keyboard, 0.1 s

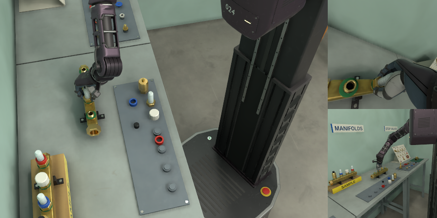R -248 1041 823, 1 100 -1, -91 1 41, 24, tips 13 20 105, 20 56 106, 6 57 106, -9 35 47, -18 35 42. Base. Camera 1123, 0 80 60, 100 0 0

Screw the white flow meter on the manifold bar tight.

> e12 x15
